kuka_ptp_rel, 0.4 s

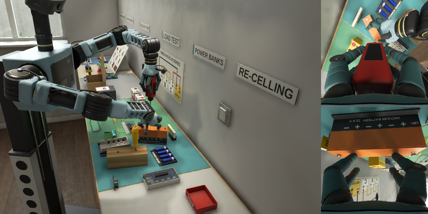R joints 78 3 -110 67 -59 28 43, 479 176 110, 2 71 -70, -100 3 0, 70, tips 18 -43 131, 19 43 131, -19 43 131, -19 -43 131. L joints 114 42 -106 99 -73 89 -65, 476 174 314, -1 2 -100, -48 -88 -2, 35, tips 19 25 130, 19 -26 131, -19 -24 131, -19 24 130. Torso joints 818. Base. Camera 630 -996 762, -8 90 -42, 99 10 3

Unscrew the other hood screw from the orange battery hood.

R: PTP_REL {A1 0.19, A2 0.04, A3 -0.10, A4 0.25, A5 -0.09, A6 -0.10, A7 0.28}
R: GRIP(70.6)
R: SET_thumb({thumb_x 0.0, thumb_y -1.0, thumb_z -0.2})
L: PTP_REL {A1 -5.92, A2 -9.26, A3 -1.28, A4 -19.30, A5 -1.18, A6 -2.23, A7 -10.02}
L: GRIP(20.1)
